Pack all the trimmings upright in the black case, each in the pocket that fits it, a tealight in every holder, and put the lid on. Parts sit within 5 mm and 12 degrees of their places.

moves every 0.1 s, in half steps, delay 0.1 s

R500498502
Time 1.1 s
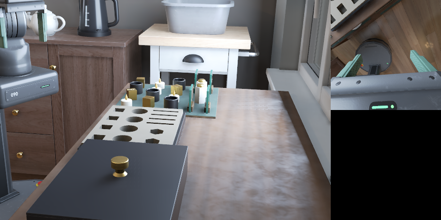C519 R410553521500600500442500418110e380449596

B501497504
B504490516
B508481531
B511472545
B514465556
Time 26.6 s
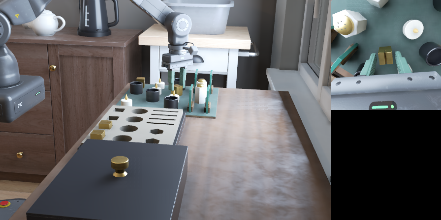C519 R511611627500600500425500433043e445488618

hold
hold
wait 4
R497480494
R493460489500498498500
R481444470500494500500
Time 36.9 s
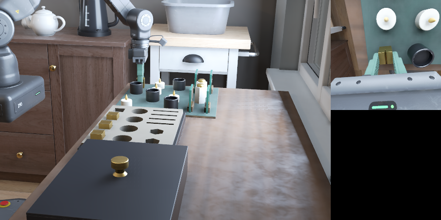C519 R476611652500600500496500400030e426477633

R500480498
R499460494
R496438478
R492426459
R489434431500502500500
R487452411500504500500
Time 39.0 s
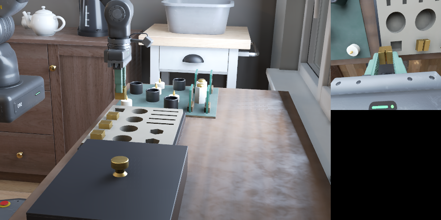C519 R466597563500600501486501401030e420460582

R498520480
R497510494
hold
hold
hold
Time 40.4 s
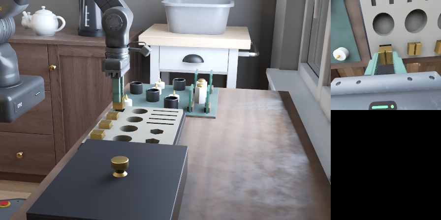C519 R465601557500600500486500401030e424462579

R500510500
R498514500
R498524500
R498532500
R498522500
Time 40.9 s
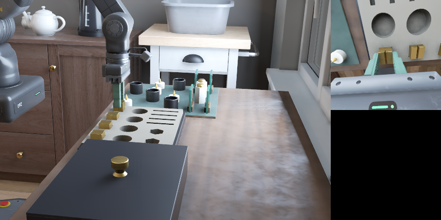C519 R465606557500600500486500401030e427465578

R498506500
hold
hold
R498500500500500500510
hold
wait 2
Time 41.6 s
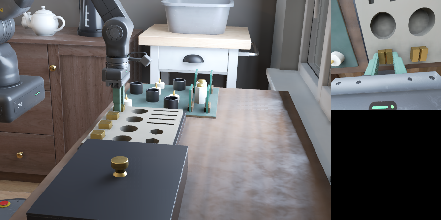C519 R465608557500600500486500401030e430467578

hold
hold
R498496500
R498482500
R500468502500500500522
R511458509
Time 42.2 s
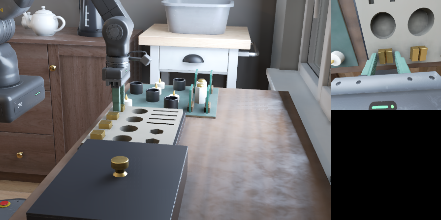C519 R465607557500600500486500401040e428466578

R526454522
R552464541
R574478557
R587492564
R589502566
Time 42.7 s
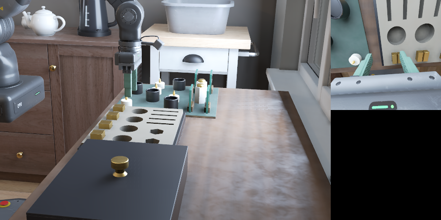C519 R476597566500600500486500401062e426463584

R587512566
R583516564
R572518555
R556520543
R535522527
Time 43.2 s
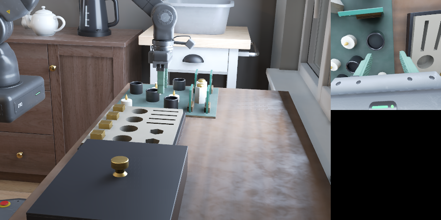C519 R500601583499600499486499401062e438474593

R517520512
R507510505
hold
hold
hold
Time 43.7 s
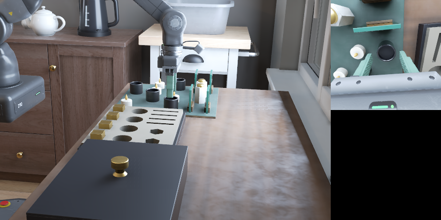C519 R505605587500600500486500401062e442478596

hold
hold
R498498498
hold
R498498498
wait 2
R498514498
R498528498
R498530498
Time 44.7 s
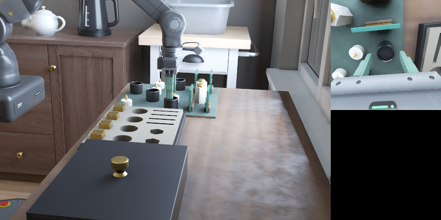C519 R505607587500600500486500401062e443479596

R498524500
R498514500
hold
hold
R498498498500500500483
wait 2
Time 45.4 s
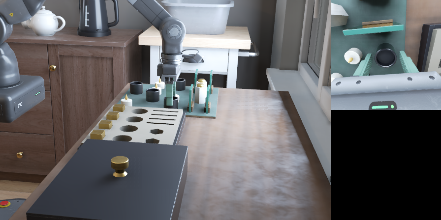C519 R505611587500600500486500401062e445482596

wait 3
R498498500500500500496
hold
hold
R498480496
R495462486
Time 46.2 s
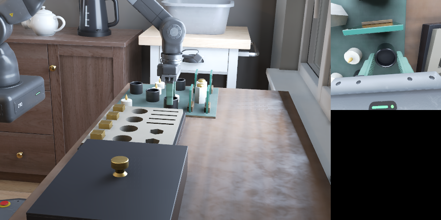C519 R505611587500600500486500401048e445482596

R484446461
R474442436
R468450417
R463462403
R460474397
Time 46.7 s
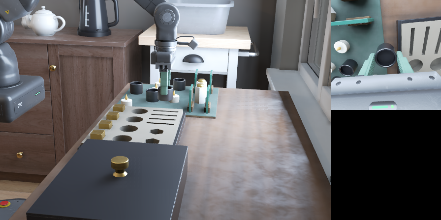C519 R499598571500600500486500401048e438473588

R458482398
R460486395
R460490395
R460494395
R458496398
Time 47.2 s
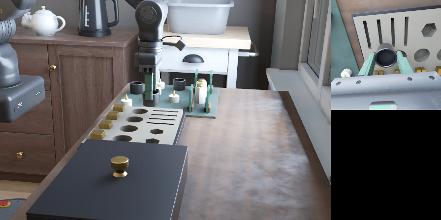C519 R488594543500600500486500401048e432469573

R458498398
R460500397
R460504397
R462508401
R466516415
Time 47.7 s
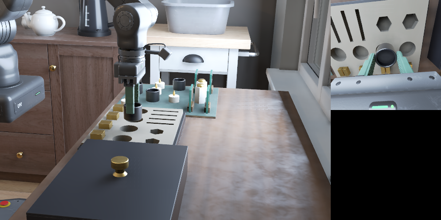C519 R478595514500600500486500401048e428470557

R474522434
R482522460
R490520481
hold
hold
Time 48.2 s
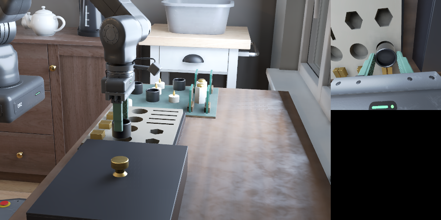C519 R473601500500600500486500401048e428475547

R498498502
hold
hold
hold
R500498504
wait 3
R498500504
R500504504
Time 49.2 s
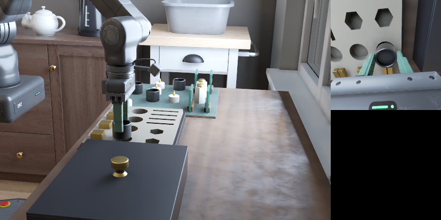C519 R473601501500600500486500401048e429475547

R500508502
R498512502
R498524502
R498532502
R498522502
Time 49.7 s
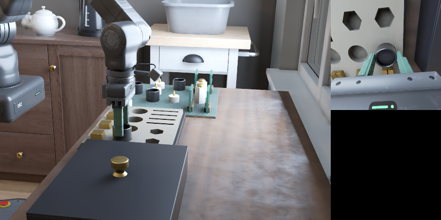C519 R473605501500600500486500401048e431477546

hold
hold
R500498500500500498510
hold
R498498502
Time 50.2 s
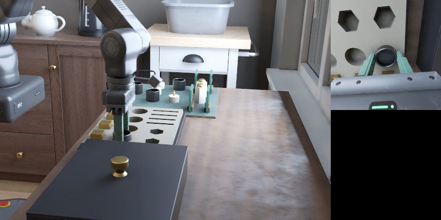C519 R473608501500600500486500401048e432479545

hold
hold
hold
R498496502
R498482502
R498466504500500500503
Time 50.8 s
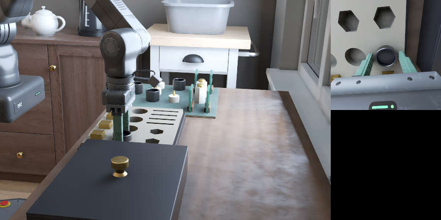C519 R473608501500600500486500401058e432479545

R502454518
R506450538
R509458567
R513468593
R514480607
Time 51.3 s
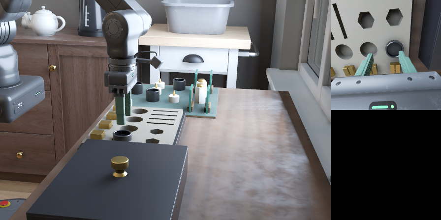C519 R474597509500600500486500401058e427471552

R515490609
R515496609
R517498609
R517502609
R515504609
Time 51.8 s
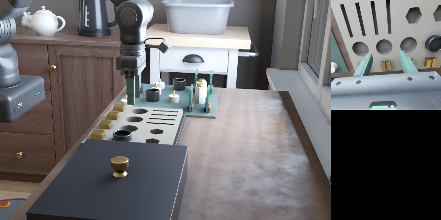C519 R479595539500600499486499401061e427466570

R515506609
R515506609
R514508607
R514508607
R514510607
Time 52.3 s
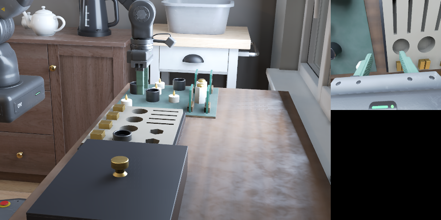C519 R483597569500600499486499401061e428465586

R516512607
R516514605
R514514601
R510516587
R509518571
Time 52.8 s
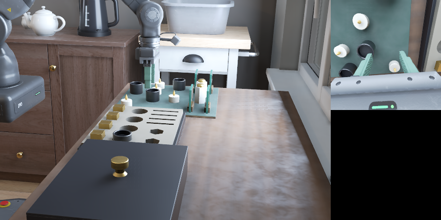C519 R488600598500600499486499401061e431469602

R506516546
R502514524
R501508510
hold
hold
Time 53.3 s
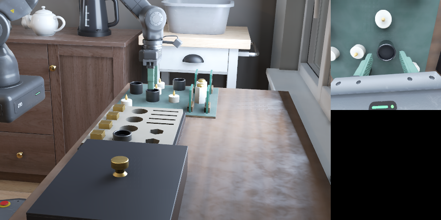C519 R489605610500600499486500401061e433472609

hold
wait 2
R498498496
hold
R498500496
hold
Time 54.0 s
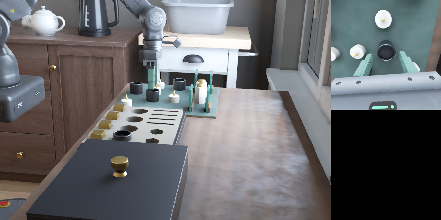C519 R489605610500600500486500401061e433472609

R498498498
R498500500
R498512500
R498524498
R498528498
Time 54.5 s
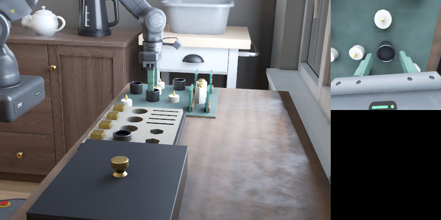C519 R489607610500600500486500401061e434473609

R498524498
R498514498
hold
hold
R498498500500500500483
hold
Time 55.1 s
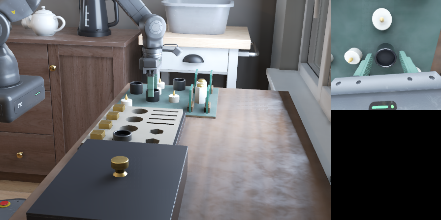C519 R489611609500600500486500401061e437476610

hold
hold
hold
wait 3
R497482492
R496464482
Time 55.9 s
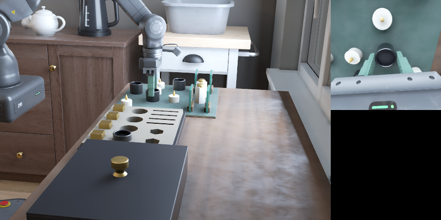C519 R489611609500600500486500401047e437476610

R492452455
R489450427
R485458407
R482468397
R482476393
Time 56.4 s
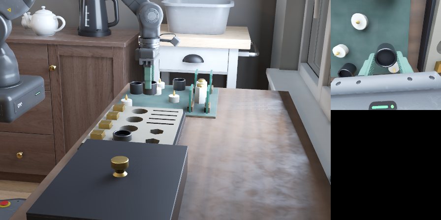C519 R487600592500600500486500401047e431468600

R480482393
R481486391
R481488391
R481490391
R481492391
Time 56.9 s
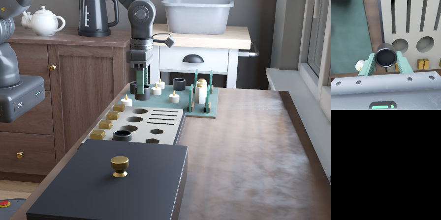C519 R482596562500600500486500401047e428465583

R481494391
R482498393
R482502393
R484506397
R486512413
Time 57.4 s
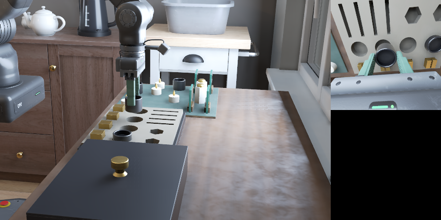C519 R477596532500600500486500401047e427466567

R487518431
R492520459
R496518480
R497512494
hold
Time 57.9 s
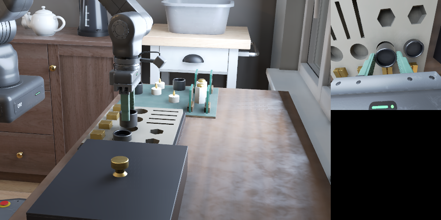C519 R475601519500600500486500401047e429471557

hold
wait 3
R498496504
hold
R498498504
hold
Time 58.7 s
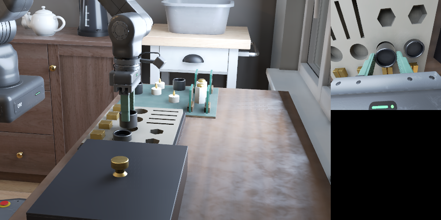C519 R475601519500600500486500401047e429471557

hold
R500500502
R500504502
R500510500
R498514500
R498526500
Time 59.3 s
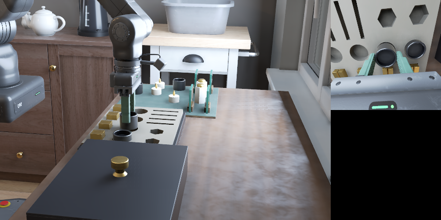C519 R476602519500600500486500401047e430472557

R498534502
R498522502
hold
hold
hold
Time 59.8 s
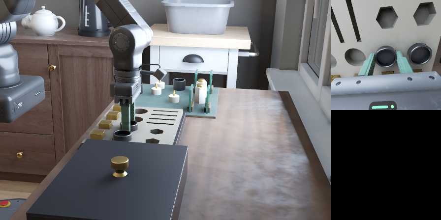C519 R476608519500600500486500401047e433475555

R500500500500500500510
hold
R498498502
hold
hold
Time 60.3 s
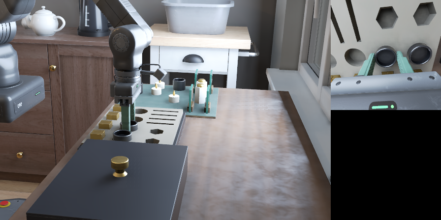C519 R476608519500600500486500401057e434475555

hold
R498496500
R498482500
R498466504500500500504
R500456516
R499452532
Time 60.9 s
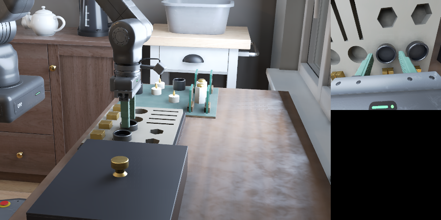C519 R476604520500600500486500401057e432473556

R498460560
R496468587
R498478601
R498488603
R496496605
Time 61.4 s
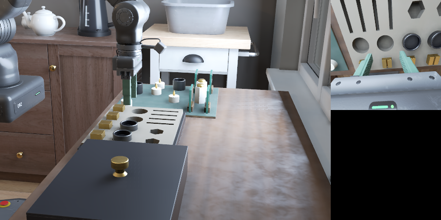C519 R475595540500600500486500401061e425465569

R496498605
R498500603
R498502603
R496504603
R496504603
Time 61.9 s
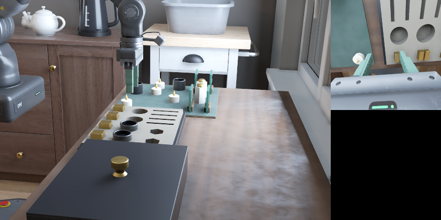C519 R475595569500600499486499401061e423462584

R496506603
R498506603
R498508601
R498508601
R496510603
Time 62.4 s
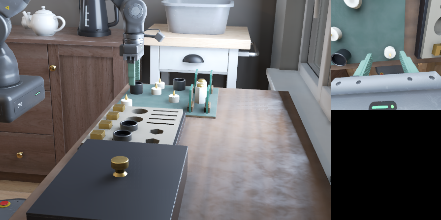C519 R474598597500600499486499401061e422462599

R496510603
R497512599
R497514593
R498516579
R496516563
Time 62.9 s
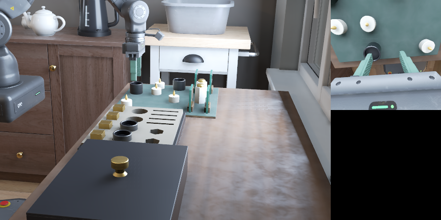C519 R474601624500600499486499401061e422466615

R498516540
R498512520
R499506506
R498500502
hold
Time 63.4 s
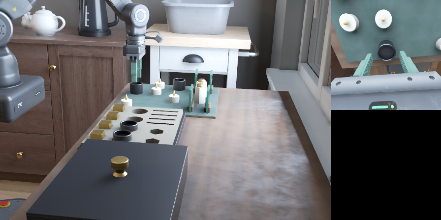C519 R474605632500600500486500401061e423469622

hold
hold
hold
R500498496
R499498494
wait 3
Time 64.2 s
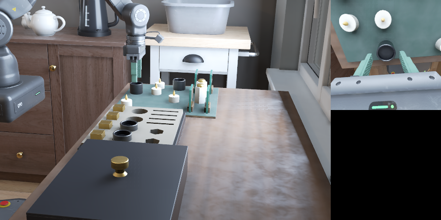C519 R474605632500600500486500401061e423469621

R498514498
R498528498
R498530498
R498524498
R498514498
hold
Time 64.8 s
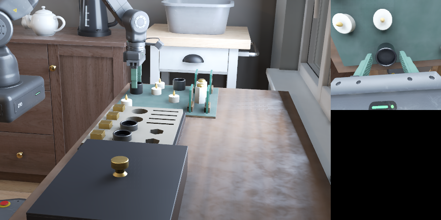C519 R474611632500600500486500401061e427473623

hold
R498496498500500500483
hold
hold
hold
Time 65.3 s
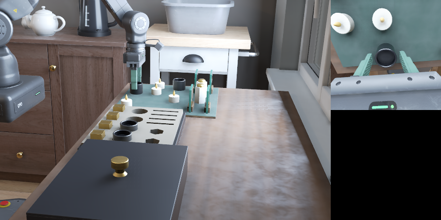C519 R474611632500600500486500401061e427473624

hold
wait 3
R497484494
R498466484
R500454460
R502450436
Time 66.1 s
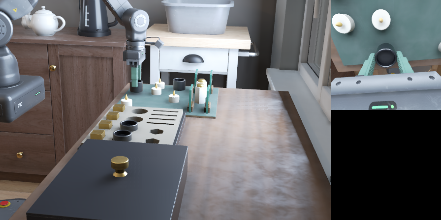C519 R474608631500600500486500401048e425471622

R502456413
R503464403
R502472399
R502478397
R502482395
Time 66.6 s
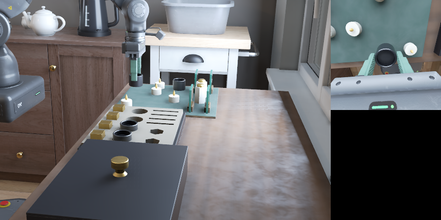C519 R475598608500600500486500401048e422463606

R504484395
R504486395
R502488395
R502490397
R504492397
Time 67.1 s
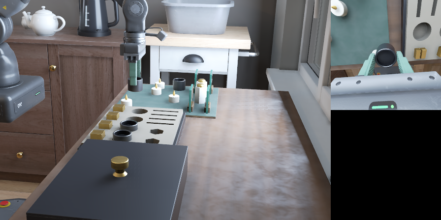C519 R476594579500600500486500401048e422461591

R504494395
R502498395
R502506399
R503512405
R502520421
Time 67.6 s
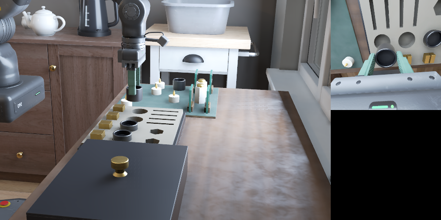C519 R477594550500600500486500401048e425463576

R500528442
R501528468
R501520488
R498510498
hold
